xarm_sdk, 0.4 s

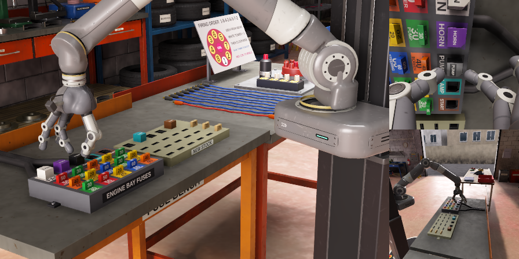R 544 -422 61, 1 -3 -100, 38 -93 4, 32, tips 0 -28 174, 30 98 174, 0 28 177, -30 99 174. Base. Camera 1146 988 563, -55 -78 -29, -82 58 -2
arm.set_servo_cartesian([543.6, -421.5, 61.1, 177.9, 0.0, 22.2])
arm.set_gripper_position(181)
arm.move_thumb(0.0, -27.8, 174.2)
arm.move_index(30.3, 97.7, 174.1)
arm.move_middle(0.0, 27.9, 177.5)
arm.move_ring(-30.3, 98.5, 174.3)
base.move(0.0, 0.0, 0.0)

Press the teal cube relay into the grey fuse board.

arm.set_servo_cartesian([476.4, -453.8, 75.7, 178.0, 0.0, 22.1])
arm.set_gripper_position(203)
arm.move_thumb(0.0, -30.8, 175.5)
arm.move_index(30.3, 122.8, 158.7)
arm.move_middle(0.0, 29.0, 178.5)
arm.move_ring(-30.3, 122.4, 158.8)
